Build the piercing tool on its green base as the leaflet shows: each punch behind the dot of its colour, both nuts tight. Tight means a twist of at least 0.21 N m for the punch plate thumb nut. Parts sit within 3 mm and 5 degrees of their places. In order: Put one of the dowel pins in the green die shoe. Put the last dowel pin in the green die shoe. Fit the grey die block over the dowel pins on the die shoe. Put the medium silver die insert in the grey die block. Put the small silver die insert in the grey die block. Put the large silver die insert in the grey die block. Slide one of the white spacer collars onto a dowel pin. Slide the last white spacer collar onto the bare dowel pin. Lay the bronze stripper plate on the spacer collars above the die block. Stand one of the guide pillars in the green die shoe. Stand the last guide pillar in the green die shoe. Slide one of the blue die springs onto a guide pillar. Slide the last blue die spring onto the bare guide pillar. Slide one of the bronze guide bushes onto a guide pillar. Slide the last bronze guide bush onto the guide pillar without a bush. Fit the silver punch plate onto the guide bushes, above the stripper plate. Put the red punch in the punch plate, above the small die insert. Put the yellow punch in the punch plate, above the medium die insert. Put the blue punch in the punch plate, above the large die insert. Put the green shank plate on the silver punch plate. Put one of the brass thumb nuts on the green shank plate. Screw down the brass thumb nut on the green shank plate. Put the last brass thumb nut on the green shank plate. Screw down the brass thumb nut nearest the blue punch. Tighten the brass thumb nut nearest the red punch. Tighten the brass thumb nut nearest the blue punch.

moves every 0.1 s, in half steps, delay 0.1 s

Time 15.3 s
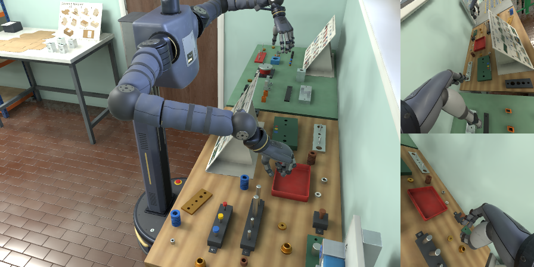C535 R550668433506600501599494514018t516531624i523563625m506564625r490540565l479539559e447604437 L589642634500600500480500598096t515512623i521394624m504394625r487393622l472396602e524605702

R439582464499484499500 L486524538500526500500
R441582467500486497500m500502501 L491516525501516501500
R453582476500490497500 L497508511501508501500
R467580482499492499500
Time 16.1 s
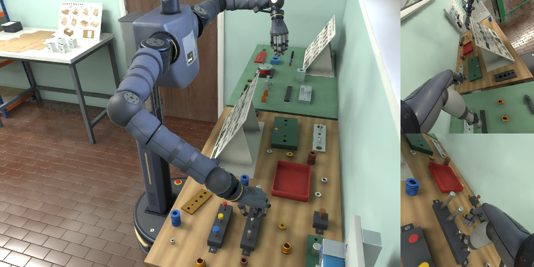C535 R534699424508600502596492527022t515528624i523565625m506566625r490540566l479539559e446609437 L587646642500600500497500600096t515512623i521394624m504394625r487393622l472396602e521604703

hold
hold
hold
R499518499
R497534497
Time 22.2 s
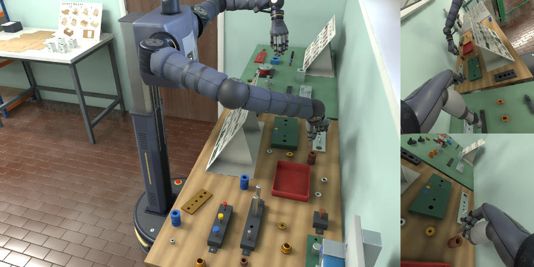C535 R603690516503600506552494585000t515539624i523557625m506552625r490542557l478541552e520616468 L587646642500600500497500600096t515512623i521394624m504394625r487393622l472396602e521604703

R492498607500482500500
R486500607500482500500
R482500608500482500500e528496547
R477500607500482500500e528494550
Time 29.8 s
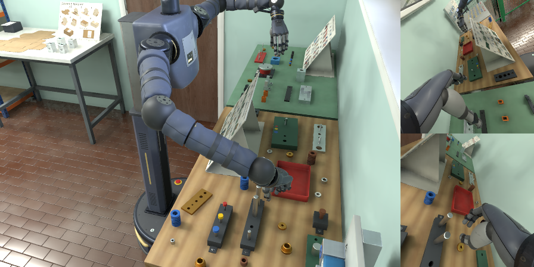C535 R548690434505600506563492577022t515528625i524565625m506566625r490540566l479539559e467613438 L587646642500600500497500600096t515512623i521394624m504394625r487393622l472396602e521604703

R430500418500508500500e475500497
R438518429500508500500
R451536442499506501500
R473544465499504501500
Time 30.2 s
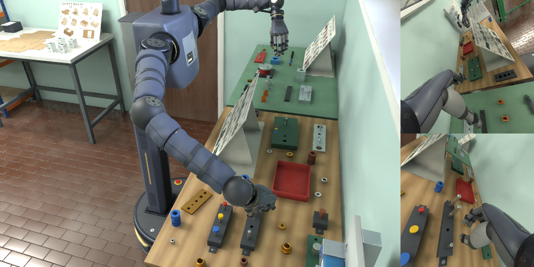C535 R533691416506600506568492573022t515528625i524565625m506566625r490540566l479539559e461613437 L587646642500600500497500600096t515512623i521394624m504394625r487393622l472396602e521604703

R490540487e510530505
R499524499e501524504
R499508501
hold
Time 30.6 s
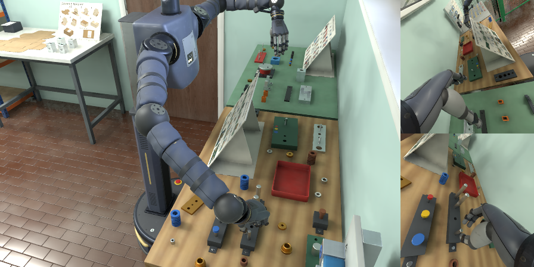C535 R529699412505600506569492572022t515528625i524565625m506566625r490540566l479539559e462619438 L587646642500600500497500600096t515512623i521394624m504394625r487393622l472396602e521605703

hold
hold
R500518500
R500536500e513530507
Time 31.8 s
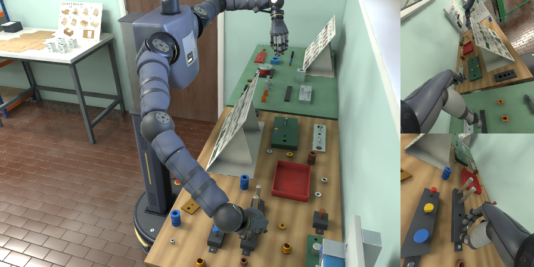C535 R529707412506600506569492572021t515529625i524565625m506565625r490540566l479539559e465626440 L587646642500600500497500600096t515512623i521394624m504394625r487393622l472396602e521605703

Rt500505500i500495500m500495500
Rt500505500i500495500m500495500
Rt500505500i500495500m500495500
Rt500505500i500495500m500495500
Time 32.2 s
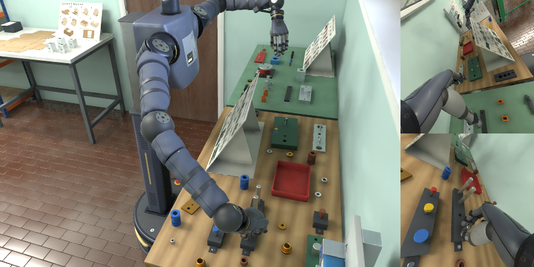C535 R529707412506600506569492572007t515536625i524558625m506558625r490540566l479539559e465626440 L587646642500600500497500600096t515512623i521394624m504394625r487393622l472396602e521605703

Rt500501500i500494500m500497500
Rt500504499i499498499m500499499
Rt501508497i499498498m500497498r500500498l500500498
Rt501510497r500500497
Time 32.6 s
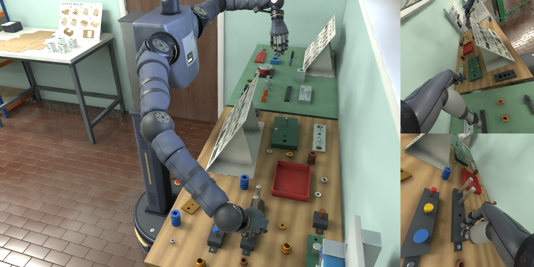C535 R529707412506600506569492572002t515537625i524554626m506555626r490540566l479539559e465626440 L587646642500600500497500600096t515512623i521394624m504394625r487393622l472396602e521605703

Rt501507498i500497499m500496499l501500497
Ri499496499r500500497
Rr500500497l500500498
Rl500501498
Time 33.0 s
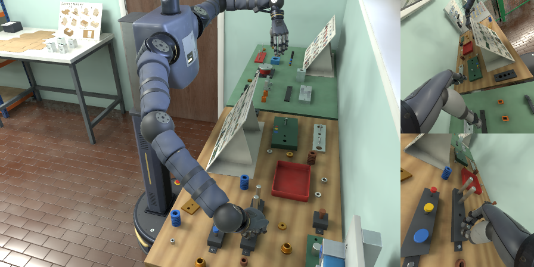C535 R529707412506600506569492572001t515539625i524555625m506555626r490540563l479539556e465626440 L587646642500600500497500600096t515512623i521394624m504394625r487393622l472396602e521605703

R500496500r500501498
R500478500t500507498l500501499
R500458500m500496498r500501499
R497452500r500501499l500500499
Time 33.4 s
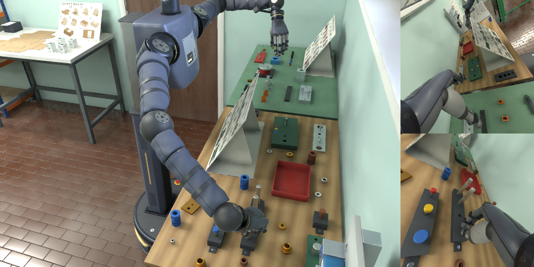C535 R529705412506600506569492572001t515539625i524555625m506555626r490541560l479540554e464625440 L587646641500600500497500600096t515512623i521394624m504394625r487393622l472396602e521605703

R499458501
R500476500r500501499
Rm499496498
Rt500508498l500501499
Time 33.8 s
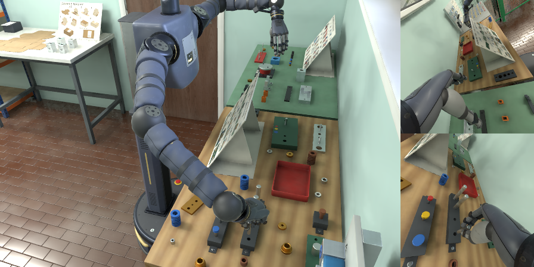C535 R529697412506600506569492572001t515539625i524555625m507555626r490542559l478540554e460621438 L587646642500600500497500600096t515512623i521394624m504394625r487393622l472396602e521605703

hold
Rr500500499
Rt501508497e504492499
Ri499496499
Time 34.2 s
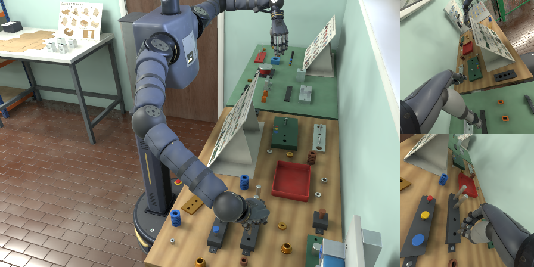C535 R529697412506600506569492572001t515539625i524555625m506555626r490542558l478541553e460621438 L587646642500600500497500600096t515512623i521394624m504394625r487393622l472396602e521605703

Rm500495498e509484497
hold
Re509484497
hold
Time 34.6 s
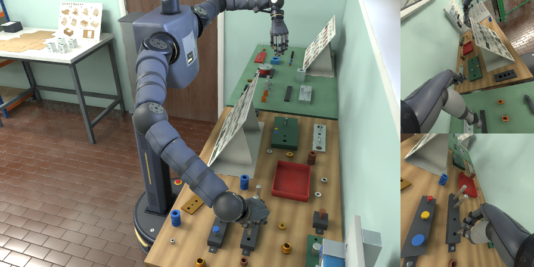C535 R529697412506600506569492572001t515539624i524555626m506555626r490542558l478541553e462618438 L587646642500600500497500600096t515512623i521394624m504394625r487393622l472396602e521604703

Re507488499
hold
hold
hold
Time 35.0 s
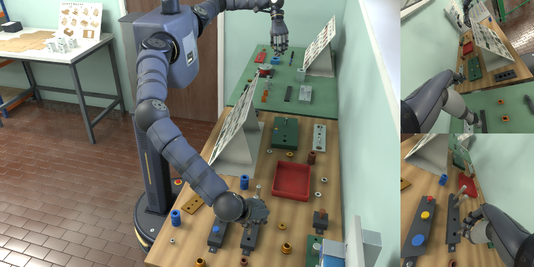C535 R529697412506600506569492572001t515539624i524555626m506554626r490542558l478541553e463615438 L587646642500600500497500600096t515512623i521394624m504394625r487393622l472396602e521604703

hold
R504478504
R514460515500498500500
R536464538500494500500
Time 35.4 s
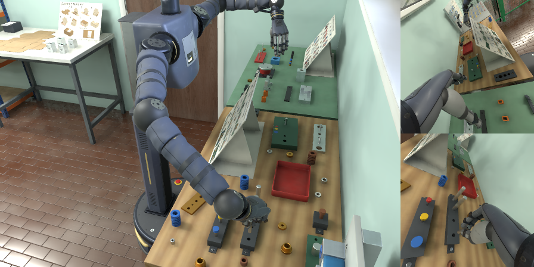C535 R530694413506600506569492572001t515539624i524555626m506554626r490542558l478541553e462615437 L587646641500600500497500600096t515512623i521394624m504394625r487393622l472396602e521604703

R558480561500492500500t499508498m500496498
R573490574500490500500
R576498580499490501500
R573500583500490500500
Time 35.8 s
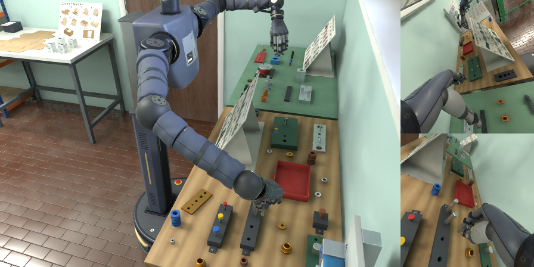C535 R543690426505600506564492576001t515539625i524555626m506555626r490542558l478541553e464613437 L587646642500600500497500600096t515512623i521394624m504394625r487393622l472396602e521604703

R569498584500490500500
R564500585499490499500
R563500589499490499500e548500510
R558500591500488500500e553494513
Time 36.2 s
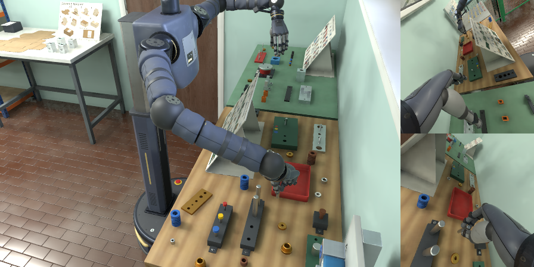C535 R558691445504600506558493581001t515539625i524555626m506555626r490542558l478541553e474614439 L587646642500600500497500600096t515512623i521394624m504394625r487393622l472396602e521604703

R557498592500488500500
R553500596500490500500
R548500597500490500500
R544500599499488499500e552496523
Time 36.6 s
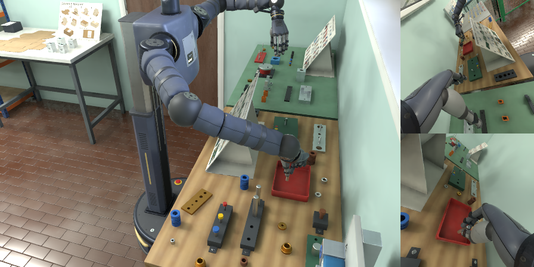C535 R570691466503600506551493586001t515539625i524555626m506555626r490542558l478541553e485614442 L587646642500600500497500600096t515512623i521394624m504394625r487393622l472396602e521604703

R541498599499490499500e557494526
R538498601500490500500e554498528
R534500603500488500500e552500531
R528500605500488500500e551498534
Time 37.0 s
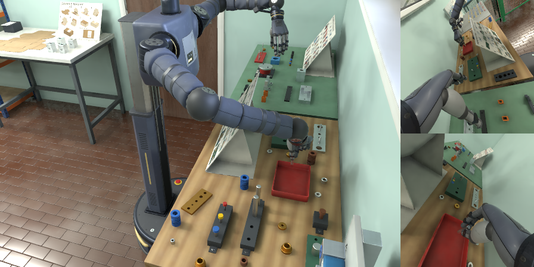C535 R579691488503600505544494590001t515539625i524555626m506555626r490542558l478541553e498613448 L587646642500600500497500600096t515512623i521394624m504394625r487393622l472396602e521604703

R526500605500490497500e554496537
R523500605499490499500
R518498607500490500500
R514500608500490500500
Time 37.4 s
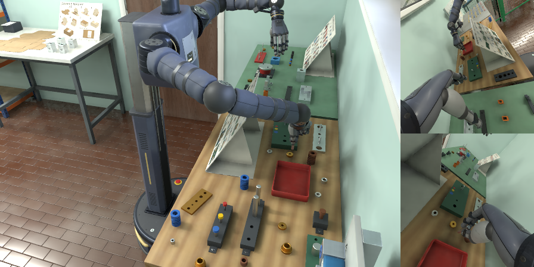C535 R585691511503600505536494593001t515539625i524555626m506555626r490542558l478541553e510613456 L587646642500600500497500600096t515512623i521394624m504394625r487393622l472396602e521604703

R510500606500490500500e551496551
R507498606500490500500e547492552
R504502606500490497500e542496553
R503520593500490497500e538512555
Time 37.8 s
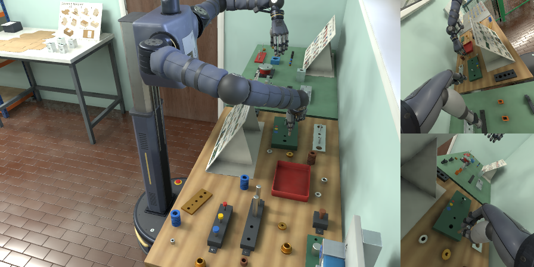C535 R587691535502600505529495596001t515539625i524555626m506555626r490542558l478541553e520612467 L587646642500600500497500600096t515512623i521394624m504394625r487393622l472396602e521604703

R501538574500492500500e528526550
R499546542e516532534
R500538514
R500522500
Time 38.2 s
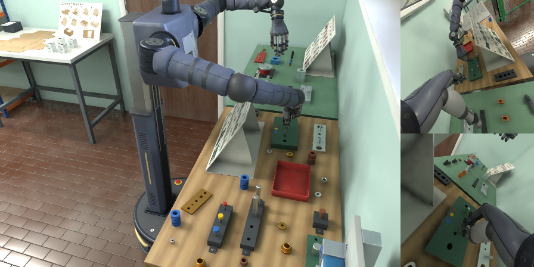C535 R587699549502600505524495597001t515539625i524555626m506555626r490542558l478541553e527617478 L587646642500600500497500600096t515512623i521394624m504394625r487393622l472396602e521604703

R501506499
hold
hold
hold
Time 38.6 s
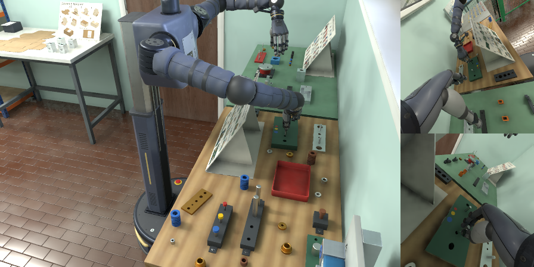C535 R587701549502600505524495597001t515539625i524555626m506555626r490542558l478541553e527619479 L587646642500600500497500600096t515512623i521394624m504394625r487393622l472396602e521604703

R499500499
hold
hold
R499502499
R497506497
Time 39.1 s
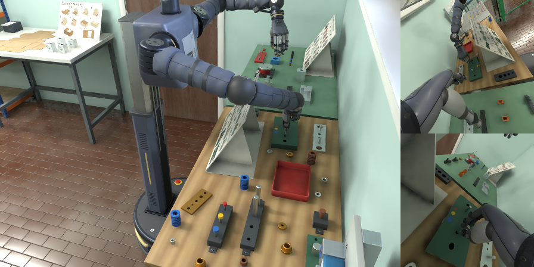C535 R587701549502600505524495597001t515539625i524555626m506555626r490542558l478541553e527619479 L587646642500600500497500600096t515512623i521394624m504394625r487393622l472396602e521604703

R497508497
R499508499
R499508499
R500510500
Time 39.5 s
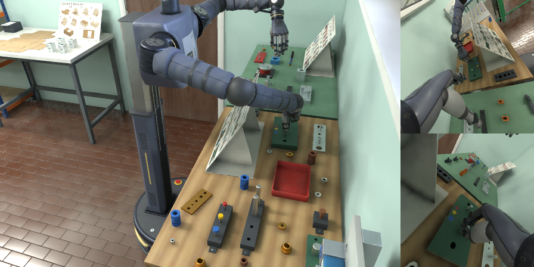C535 R587702548502600505524495597001t515539625i524555626m506555626r490542558l478541553e527620479 L587646642500600500497500600096t515512623i521394624m504394625r487393622l472396602e521604703

hold
hold
hold
R500506500499500501500
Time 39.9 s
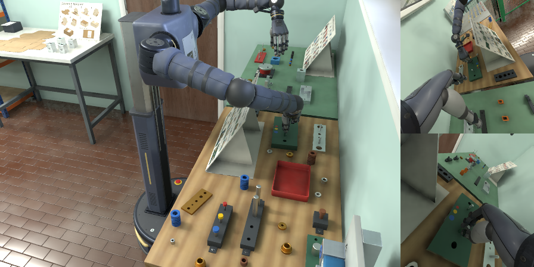C535 R587704548502600505524495597001t515539625i524555626m506555626r490542558l478541553e527621479 L587646642500600500497500600096t515512623i521394624m504394625r487393622l472396602e521604703

R500512500497500503500
R500514500
R500512500t501506498i499497499m500497498
R500508500t500502499i500499499m500499499
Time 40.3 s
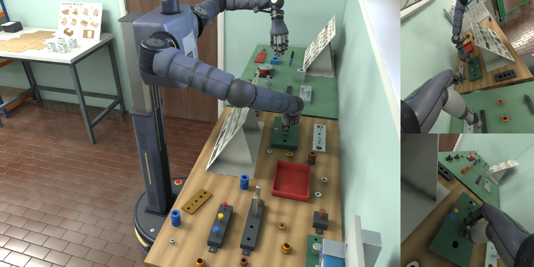C535 R587706548501600504524496597001t515539625i524555626m506555626r490542558l478541553e527622480 L587646642500600500497500600096t515512623i521394624m504394625r487393622l472396602e521604703

Rt500499500i500501500m500501500
Rt500498500i500502500m500502500
Rt500497500i500504500m500503500
Rt500496500i500504500m500504500
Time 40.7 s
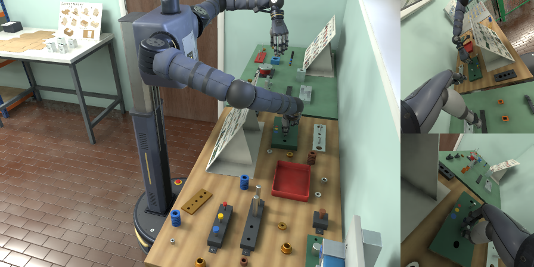C535 R587707548501600504524496597004t515537625i524556626m506556626r490542558l478541553e527623481 L587646642500600500497500600096t515512623i521394624m504394625r487393622l472396602e521604703

Rt500492500i500508500m500509500r500500502l501498502
Rt500494500i500506500m500506500r500500504l500499504
Ri500503500r500499504
Rr500500503l500500503
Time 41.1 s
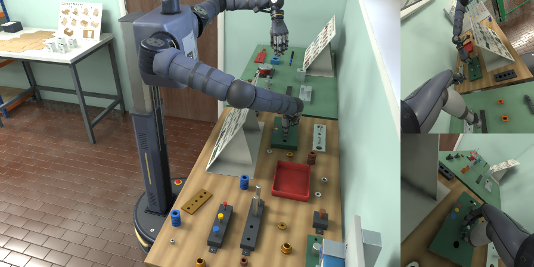C535 R587707548501600504524496597018t515531625i524563626m506564625r490542560l478540554e527623481 L587646642500600500497500600096t515512623i521394624m504394625r487393622l472396602e521604703

Rr500500502
Rr500500502l500500502
Rr500500502l500500502
hold
Rr500499501
Rr500499501l501499501
Lr500502500
Li501500500m501500500r500520501l501508504
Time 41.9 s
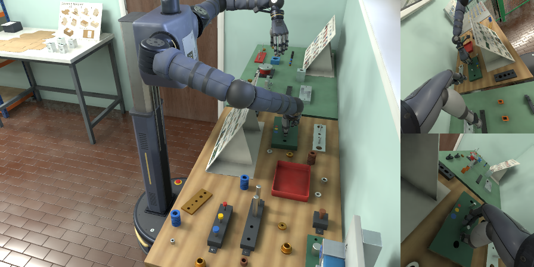C535 R587707548501600504524496597019t515530625i524564626m506564625r490541565l478539560e527623481 L587646642500600500497500600096t515512623i521394624m504394625r487393622l472396602e521604703

Rr500500501 Li502500500r501552487l503537506
Li502500500m502500500r502562458l507561486
Lr502542447l506554457
Lr502515460l504526453
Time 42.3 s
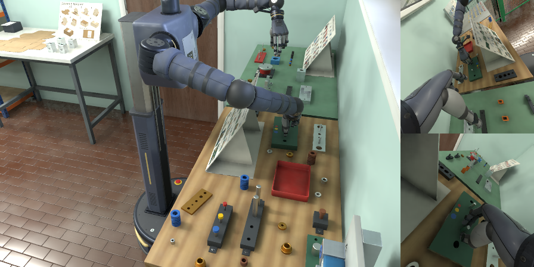C535 R587707548501600504524496597019t515530625i524564626m506564625r490540566l479539560e527623481 L587646642500600500497500600096t515512623i523395624m506394625r489455595l476448600e521604703

Li501500500r501502486l501504472
Lr500500498l500499491
R500496500 L497502497t500496501i500507501m500504500r500499497
R500476500 L488514490500504500500t500488501i500515501m500512500r500499497
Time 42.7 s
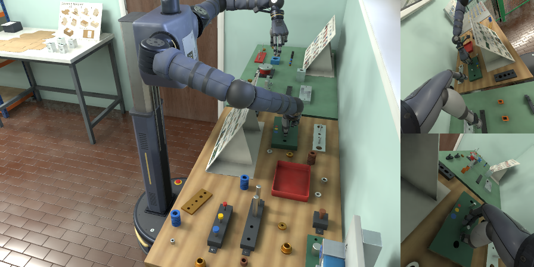C535 R587707548501600504524496597019t515530625i524564626m506564625r490540566l479539560e527623481 L587646642500600500497500600096t515512623i524395624m506394625r490460569l479461561e521604703

R500456494e500464486 L475530482500508500500t500489501i500514501m500512500l500500499
R502442470500508500500e494450470 L460546472501512499500t500487500i500511500m500512500
R504440444500514500500e481452454 L449560463500514500500t500494500i500504500m500505500
R505456415500520500500e470462445 L443568457500516500500t500494500i500503500m500505500
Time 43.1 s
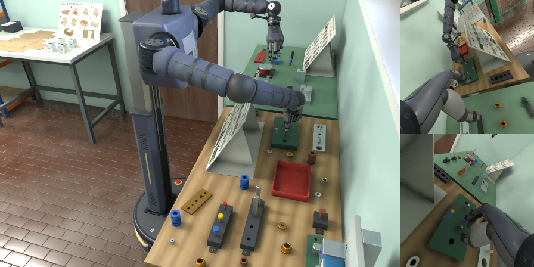C535 R588697544502600503528496596019t515530625i524564626m506564625r490540566l479539560e527616477 L580654637500600500504500600073t515498624i524412626m506408625r490460566l479461560e520604704

R506478398500526503500e460476444 L440570455500516500500t500498500i500499500m500501500
R506486393500528503500e458484447 L440570455500516500500t500492500i500503500m500503500r500500499l500500499
R503488393500528500500e457484449 L442570456499516499500t500498500i500501500m500503500l501500500
R497486392499528499500e452478449 L440572457499518499500t500493500i500503500m500504500
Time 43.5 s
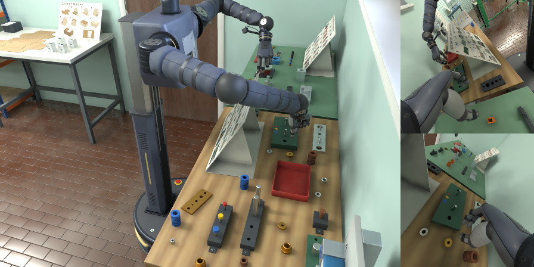C535 R589692522501600503546497589019t515530625i524564626m506564625r490540566l479539560e518610465 L567670627500600501516499599064t515492624i524413626m506411625r490460566l479461559e520604704

R493484394499528501500 L442570459500518500500t500502500i500500499m500502500l500500501
R487486394499528501500 L447572462500514500500i500499500
R484486393499528501500e449480458 L457574466499512501500i500499500
R480486395499528501500e449478463 L474574472
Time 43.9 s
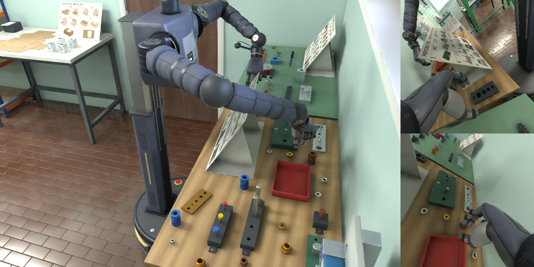C535 R587688498502600502564497577019t515530625i524564626m506564625r490540566l479539560e507606454 L555686618500600501528499596063t515492624i524414625m506414625r490460566l479461560e523610702

R476484396499530501500e443484463 L488570478500502500500
R470486399499530501500e440486466 L495548477
R466486400500528500500e441484470 L495524474
R460486400500528500500 L496508482
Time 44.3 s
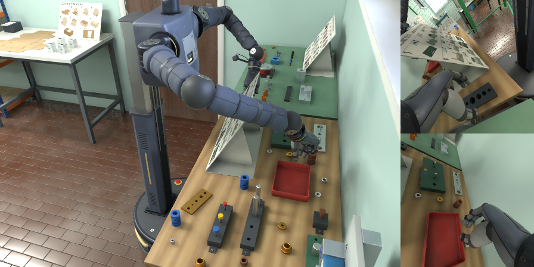C535 R581685475502600501580498560019t515530625i524564626m506564625r490540566l479539560e495602446 L553699613499600500530500595064t515493624i524414625m506414625r490460566l478461560e529618699

R456484401499530501500 L497502491
R453486404499530501500
R449486405499528501500
R444486409500528503500e424512481
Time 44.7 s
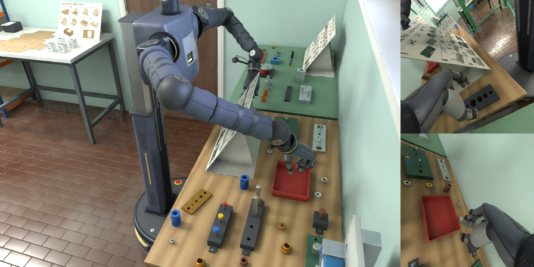C535 R571682453502600501591498541019t515530625i524564626m506564625r490540566l479539560e480600440 L552700611500600500530500595064t515493624i524414625m506414625r490460566l478461560e530620698

R440486411500528503500e423514485
R437488411499528501500e428502491
R437486416500528500500e429498495 L500500500
R437486422500526500500e434508497
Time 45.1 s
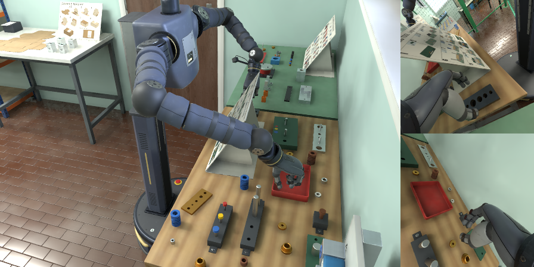C535 R558679434501600500598499520019t515530625i524564626m506564625r490540566l479539560e463602437 L552700611500600500530500596064t515493624i524414625m506414625r490460566l478461560e530620698

R438488429499524501500e436512500
R451490445499518501500
R468494464499512501500
R485498481
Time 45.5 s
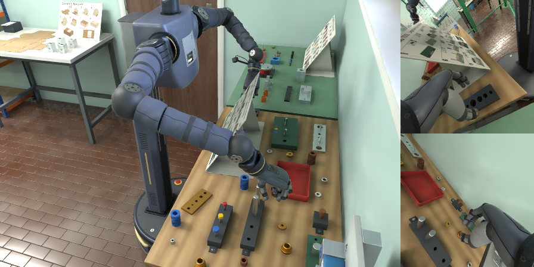C535 R545677420500600500600500505019t515530625i524564626m506564625r490540566l479539560e450603437 L552699611500600500530500595064t515493624i524414625m506414625r490460566l478461560e530620698

R497498494
hold
hold
hold
hold
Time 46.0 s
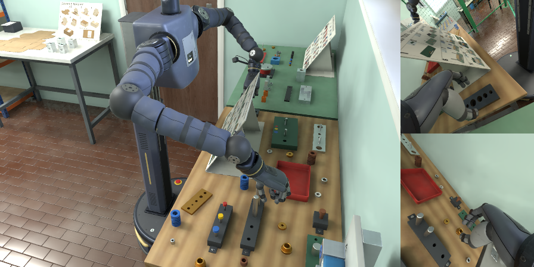C535 R545676418500600500600500503019t515530625i524564626m506564625r490540566l479539560e448604437 L552700611500600500530500595064t515493624i524414625m506414625r490460566l478461560e530620698

L500518500
L500538500
L500552500e512518489
L501556501499500499500
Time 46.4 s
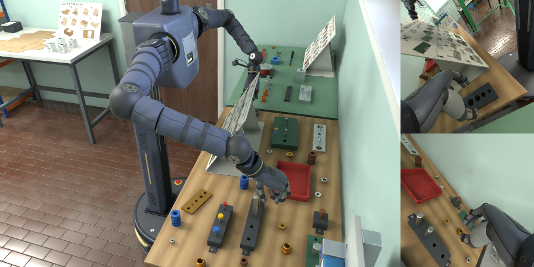C535 R545676418500600500600500503019t515530625i524564626m506564625r490540566l479539560e448603437 L552705611500600500530500595064t515493624i524414625m506414625r490460566l478461560e530622697

L500546500
L499536501
L500526500
L500518500
